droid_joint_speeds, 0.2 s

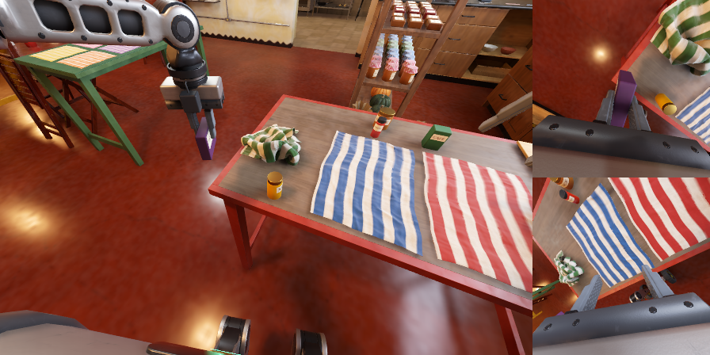R joints -22 107 36 113 108 -76 71, 417 -334 1070, 30 16 -94, -58 -75 -31, 71. L joints 115 40 -118 92 109 -79 55, 485 215 978, 0 0 -100, 18 -98 0, 24. Torso joints 392. Base. Head 9 49. Camera 117 12 1263, 65 10 -75, 15 -99 0

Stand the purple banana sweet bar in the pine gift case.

[0.71, -0.62, -0.62, 0.09, -0.01, 0.08, 0.27, 0.36, 0.00, 0.00, 0.00, 0.00, 0.00, 0.00, 0.00, 0.80, 0.000, 0.000, 0.000, 0.00, 0.00, 0.00]
